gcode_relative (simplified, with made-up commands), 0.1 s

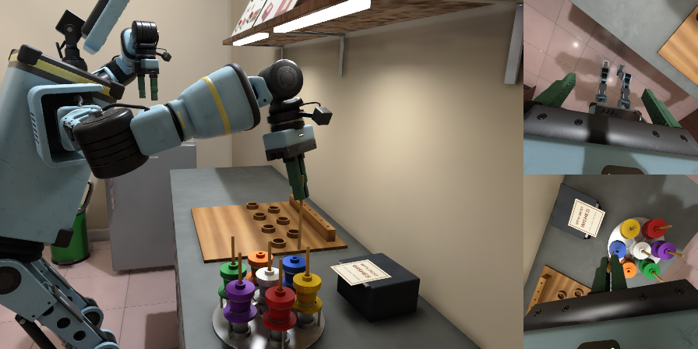R 342 -710 233, 10 -24 -97, -93 -37 0, 5. L 348 115 364, 0 0 -100, 0 -100 0, 110. Base. Camera -129 -1251 456, 56 79 -26, 82 -57 1

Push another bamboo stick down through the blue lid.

T1 G91 G1 X-2.5 Y-0.5 Z-1.9 A0.0 B0.0 C0.0 S0.0
